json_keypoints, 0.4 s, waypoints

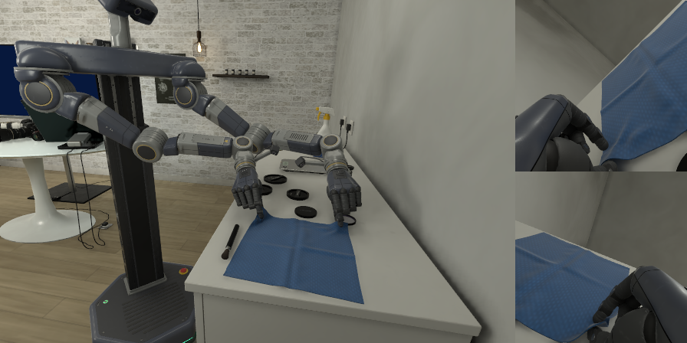R 552 211 21, 49 4 -87, 67 -66 34, 0, tips 16 39 123, 16 57 124, 7 44 66, -10 41 59, -21 41 53. L 700 359 24, 35 -13 -93, -66 66 -34, 6, tips 15 -32 124, 15 -61 125, 7 -44 74, -10 -40 66, -21 -40 59. Camera 1041 -164 346, -77 56 -31, 58 81 3
{"right": {"points": [493.9, 206.0, 125.6, 545.6, 217.4, 17.5, 559.0, 204.1, 24.3], "thumb": [15.8, 39.1, 123.0], "index": [16.4, 57.1, 124.0], "middle": [6.8, 44.3, 66.3], "ring": [-9.7, 41.3, 58.9], "little": [-21.0, 40.5, 53.5]}, "left": {"points": [657.6, 374.1, 135.3, 691.0, 367.2, 19.6, 708.1, 350.2, 28.3], "thumb": [15.2, -31.9, 124.3], "index": [15.4, -61.2, 125.2], "middle": [6.7, -43.7, 73.9], "ring": [-9.8, -40.4, 65.7], "little": [-21.0, -39.5, 59.3]}}

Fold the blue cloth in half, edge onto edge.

{"right": {"points": [485.0, 212.9, 158.0, 535.6, 227.1, 49.7, 549.2, 213.7, 56.1], "thumb": [14.8, 37.1, 124.0], "index": [15.4, 59.1, 125.0], "middle": [6.8, 43.9, 70.1], "ring": [-10.1, 41.3, 61.2], "little": [-21.2, 39.6, 55.7]}, "left": {"points": [646.7, 380.7, 167.3, 680.2, 376.9, 51.4, 697.6, 359.6, 59.9], "thumb": [15.2, -31.7, 124.3], "index": [15.3, -61.1, 125.1], "middle": [6.6, -43.1, 73.7], "ring": [-9.9, -40.4, 65.1], "little": [-20.7, -39.6, 59.4]}}
